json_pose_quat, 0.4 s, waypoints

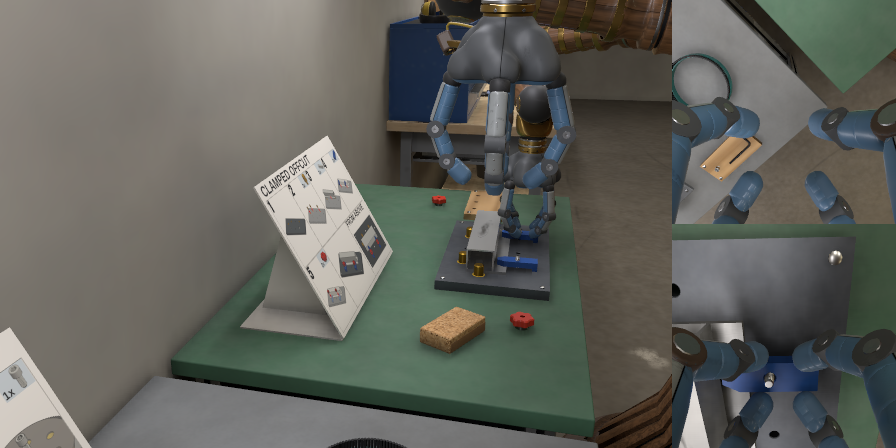R 405 -36 869, 0 0 -100, -70 72 0, 38, tips 0 -31 177, 27 -4 175, -3 27 176, -30 3 178. L 439 679 1183, 0 0 -100, 0 -100 0, 60, tips 0 40 179, 40 0 179, 0 -40 179, -39 0 179. Base. Camera 395 1501 1397, 27 -91 -33, -96 -28 -1
{"right": {"position": [0.405, -0.036, 0.869], "rotation": [0.000, 0.377, -0.926, 0.000], "gripper": 0.038, "thumb": [0.000, -0.031, 0.177], "index": [0.027, -0.004, 0.175], "middle": [-0.003, 0.027, 0.176], "ring": [-0.030, 0.003, 0.178]}, "left": {"position": [0.439, 0.679, 1.183], "rotation": [0.000, -1.000, 0.000, 0.000], "gripper": 0.060, "thumb": [0.000, 0.040, 0.179], "index": [0.040, 0.000, 0.179], "middle": [0.000, -0.040, 0.179], "ring": [-0.039, 0.000, 0.179]}, "base": [0.000, 0.000, 0.000]}

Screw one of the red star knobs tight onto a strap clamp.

{"right": {"position": [0.413, -0.045, 0.919], "rotation": [-0.001, 0.391, -0.921, 0.002], "gripper": 0.051, "thumb": [0.000, -0.036, 0.178], "index": [0.035, -0.001, 0.178], "middle": [0.000, 0.035, 0.178], "ring": [-0.036, 0.001, 0.179]}, "left": {"position": [0.439, 0.680, 1.183], "ring": [-0.040, 0.000, 0.179]}}
